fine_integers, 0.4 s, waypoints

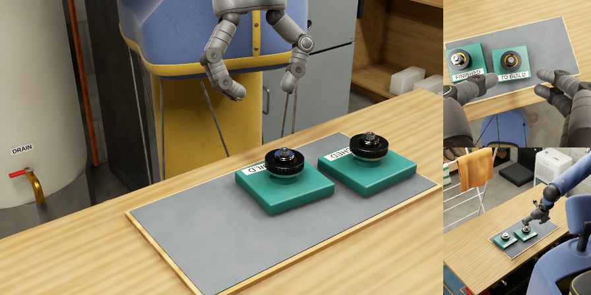R 580 -59 162, 45 2 -89, 4 -100 0, 61, tips 0 -42 168, 15 41 169, -15 41 169. Camera 1311 -288 494, -85 19 -49, 23 97 -3
57960,-5930,16226,-30445,-598,-7248,6069,0,-4236,16804,1517,4084,16922,-1517,4082,16930

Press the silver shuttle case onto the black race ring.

done
